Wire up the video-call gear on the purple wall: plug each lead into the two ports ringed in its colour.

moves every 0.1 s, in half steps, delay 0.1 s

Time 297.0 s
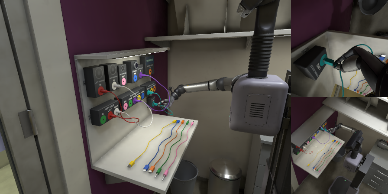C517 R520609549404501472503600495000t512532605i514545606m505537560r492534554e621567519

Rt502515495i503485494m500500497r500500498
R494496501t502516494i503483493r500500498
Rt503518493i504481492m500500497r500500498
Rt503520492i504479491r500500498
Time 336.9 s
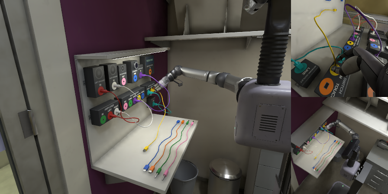C517 R514579537439566543447507415012t513522604i512557605m505537562r492534555e610555496

R515492487500502500500t500501500i500499500
R532488477496504500500
R551486462486510499500
R569486450474516498500t500502500i500498500
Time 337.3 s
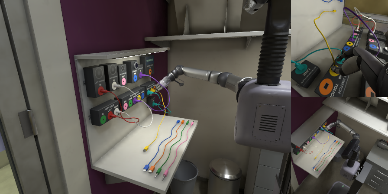C517 R517578536439566544446506416011t513523604i513556605m505537562r492534556e613555495

R573490440462520495500t501505499i501496499r500500499
R574496436456524494500t500502500i500498500r500499500
R570502434454526494500t501505499i501495499r500500499
R566506435454526494500t500499501i500501501r500500501
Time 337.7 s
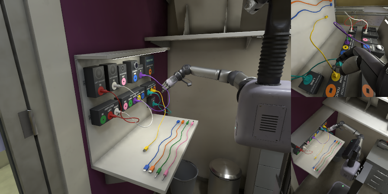C517 R529577526446576536436490424006t513526604i513553605m505537562r492534555e629553492

R562510435452526494500t500505499i501495499m500500499r500500499
R560514437452524494500t499498501i499502501m500500501r500500501
R556518436452524496500e565482465
R554520436452524496500m500500501e563478463
